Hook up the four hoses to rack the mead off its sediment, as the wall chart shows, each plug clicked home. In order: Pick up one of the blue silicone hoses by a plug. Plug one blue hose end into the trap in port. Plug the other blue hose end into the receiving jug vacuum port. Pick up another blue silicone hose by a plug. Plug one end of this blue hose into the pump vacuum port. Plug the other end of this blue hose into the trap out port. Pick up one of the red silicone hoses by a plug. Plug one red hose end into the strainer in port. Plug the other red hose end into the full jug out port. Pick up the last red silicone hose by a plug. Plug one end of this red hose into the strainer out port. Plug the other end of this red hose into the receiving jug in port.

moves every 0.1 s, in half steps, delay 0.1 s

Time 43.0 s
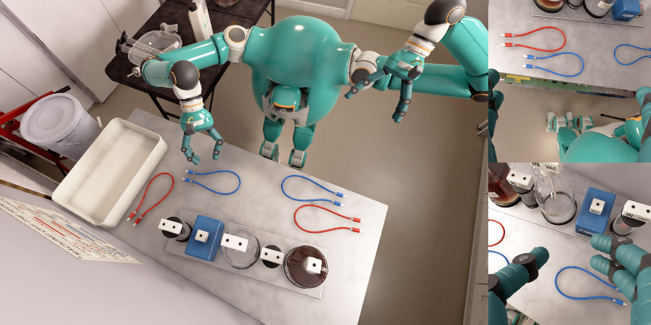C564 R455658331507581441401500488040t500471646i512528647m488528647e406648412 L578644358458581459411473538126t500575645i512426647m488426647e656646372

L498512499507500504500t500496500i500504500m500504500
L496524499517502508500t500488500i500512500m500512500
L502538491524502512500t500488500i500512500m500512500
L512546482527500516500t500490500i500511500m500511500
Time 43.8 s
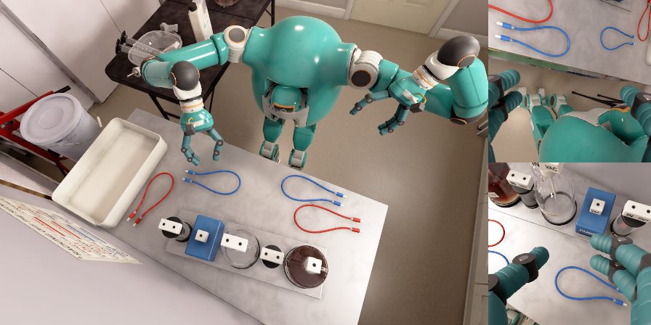C564 R455658330507581441401500488040t500471646i512528647m488528647e406648412 L579659354442581488419446523092t500557646i512448647m488448647e656672367

L490518494532494518500t500493500i500511500m500511500
L488512495532494518500t500492500i500511500m500511500
L488508493531494516500t500492500i500511500m500511500
L489508490531494516500t500491500i500512500m500512500
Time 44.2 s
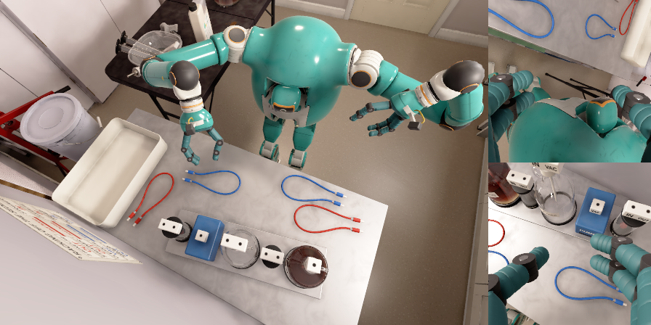C564 R455658330507581441401500488040t500471646i512528647m488528647e406648412 L576661353433574502426433506074t500550646i512459647m488459647e655678368

L489506489531492516500t500491500i500512500m500512500
L488504487531490516500t500491500i500505500m500505500
L490502484531490516500t500490500i500505500m500505500
L491502482531490516500t500489500
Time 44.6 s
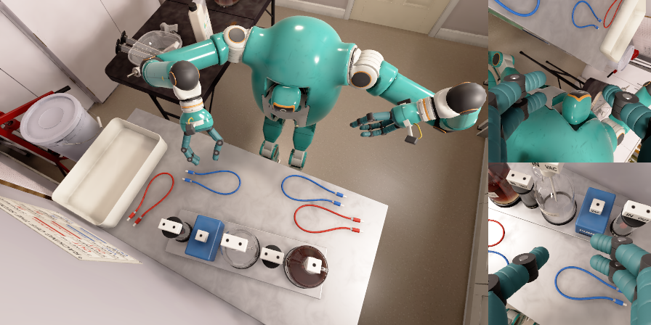C564 R455658330507581441401500488040t500471646i512528647m488528647e406648412 L574662351424563514436425484053t500540646i512470647m488470647e655684369

L492504479533488514500t500495499i500506499m500506499
L492504479533488514500t500480494i500517495m500517495
L492504477532488512500t500495499i500503499m500503499
L492504477530488513500t500499501i500496501m500496501
